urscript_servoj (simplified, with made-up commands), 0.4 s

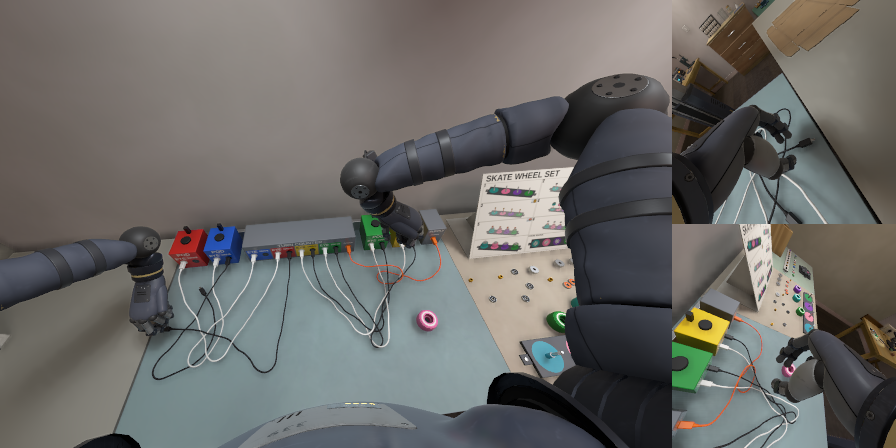R joints 107 28 -119 111 -85 103 2, 439 -199 233, 5 -2 -100, -23 -97 0, 25, tips 15 27 125, 24 67 125, 6 67 125, -10 41 66, -22 40 59. L joints 76 61 -109 87 -82 92 24, 375 427 65, 1 5 -100, 100 -2 1, 26, tips 15 -26 124, 24 -67 125, 6 -67 125, -10 -40 66, -21 -39 59. Torso joints 773. Base. Head -7 50. Camera 126 -9 680, 64 -8 -76, -12 -99 0
right: servoj([1.8691, 0.4869, -2.0783, 1.9410, -1.4755, 1.7933, 0.0386])
right: rq_move(188)
right: set_thumb([0.015, 0.027, 0.125])
right: set_index([0.024, 0.067, 0.125])
right: set_middle([0.006, 0.067, 0.125])
right: set_ring([-0.010, 0.041, 0.066])
right: set_little([-0.022, 0.040, 0.059])
left: servoj([1.3278, 1.0722, -1.9109, 1.5122, -1.4338, 1.6137, 0.4236])
left: rq_move(187)
left: set_thumb([0.015, -0.026, 0.124])
left: set_index([0.024, -0.067, 0.125])
left: set_middle([0.006, -0.067, 0.125])
left: set_ring([-0.010, -0.040, 0.066])
left: set_little([-0.021, -0.039, 0.059])
set_torso([0.773])
set_base([0.000, 0.000, 0.0000])
set_head([-0.1213, 0.8715])

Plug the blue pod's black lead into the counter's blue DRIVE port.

right: servoj([1.8697, 0.4873, -2.0780, 1.9427, -1.4752, 1.7934, 0.0399])
right: set_ring([-0.010, 0.041, 0.065])
left: servoj([1.3516, 0.9243, -1.9361, 1.5584, -1.6024, 1.6637, 0.2465])
set_base([0.000, 0.000, -0.0001])
